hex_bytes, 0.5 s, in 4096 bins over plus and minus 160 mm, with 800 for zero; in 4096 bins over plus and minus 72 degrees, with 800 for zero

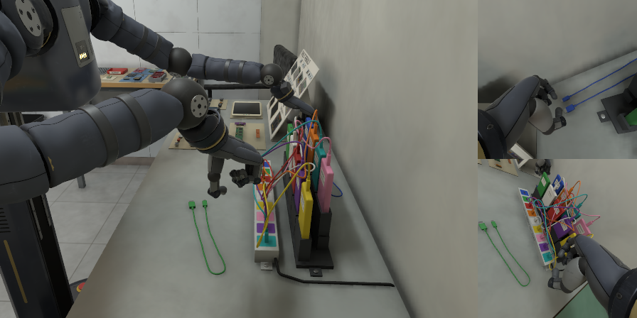R -9 352 584, 0 100 0, 76 0 65, 15, tips 17 26 107, 17 68 108, 6 44 74, -10 40 66, -21 40 59. L 211 452 1108, 1 99 -14, -99 -1 -14, 10, tips 18 -29 106, 18 -65 107, 7 -44 74, -10 -40 66, -21 -39 60. Base. Camera 1265, 0 44 90, 100 -1 0

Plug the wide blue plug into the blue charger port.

800800800800800800D798008008008008008008008008008008008008008008007EA7CE8B8800800800E42800800800800800800800800800800800800800800800800800800
